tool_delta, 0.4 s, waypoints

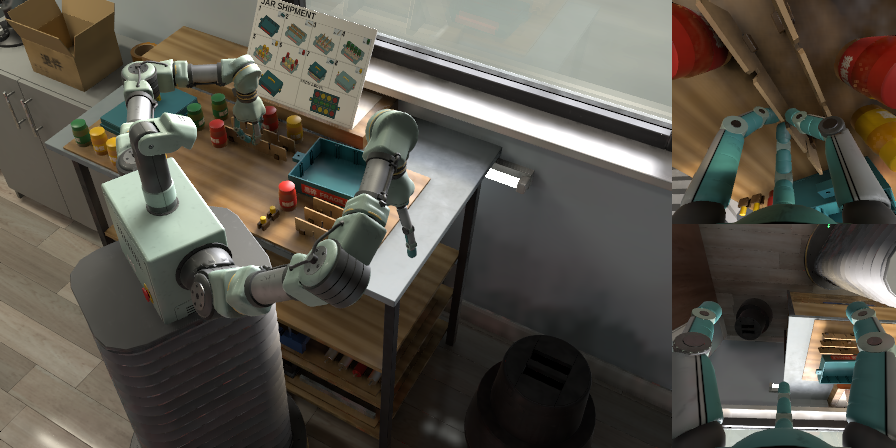R 81 1065 1027, 0 100 0, -53 0 85, 142, tips 0 -82 147, 71 41 147, -71 41 147. L -279 1407 1729, 0 100 0, 52 0 85, 8, tips 0 10 147, 11 -7 147, -10 -7 147. Base. Camera 2340, -2 72 70, 100 2 0

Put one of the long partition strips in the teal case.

R499500500500500500500 L500500493500500500496t500500499i499501499m504503499 B500500500
